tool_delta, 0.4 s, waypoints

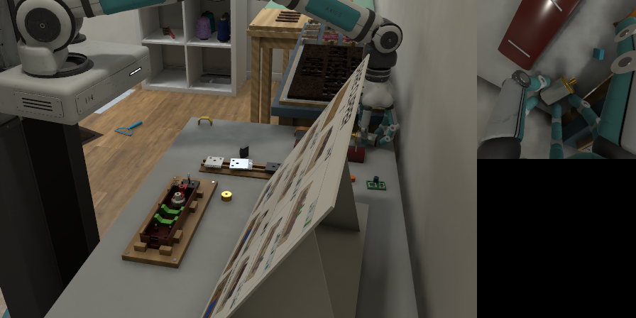R 330 538 1068, 0 100 0, 48 0 88, 45, tips 0 -31 146, 111 -36 129, 18 25 147, -18 25 146, -41 -13 147. Base. Camera 1364, 0 50 87, 100 0 0

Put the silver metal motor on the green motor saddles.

R500500499500500500492t500504501i500500500m498497500r502497500l500500500 B500500500
